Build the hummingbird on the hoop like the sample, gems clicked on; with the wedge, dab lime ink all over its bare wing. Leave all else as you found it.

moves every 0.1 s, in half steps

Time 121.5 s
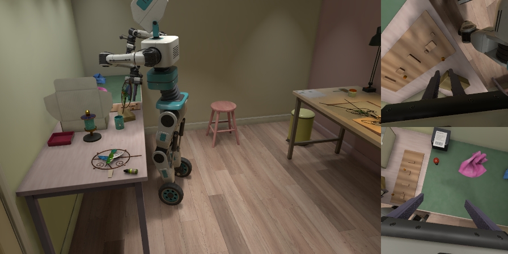C525 R354628827467594492476500597128e429583884 L378679742487591460595499468028e352593708

hold
hold
L500498500500500500500
L500502500
L500520500
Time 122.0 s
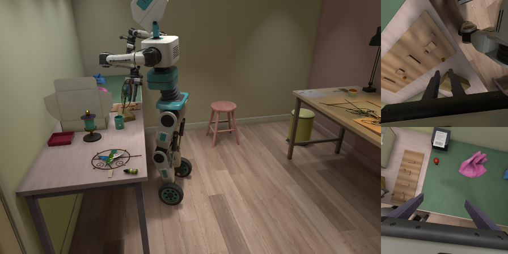C525 R354628827467594492476500597128e429583884 L378680742487591460595499468028e352593708

L500540500
L500552500
L500554500e506526510
L500546500
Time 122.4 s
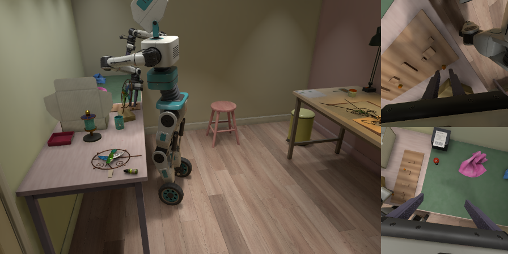C525 R354628827467594492476500597128e429583884 L378691742487591460595499468028e353599710

L500532500500500500472
L500516500
hold
hold
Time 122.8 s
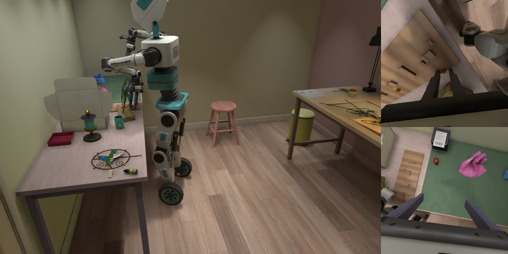C525 R354628827467594492476500597128e429583884 L378694742487591460595499468022e354602710

hold
hold
L500496500
L500478500
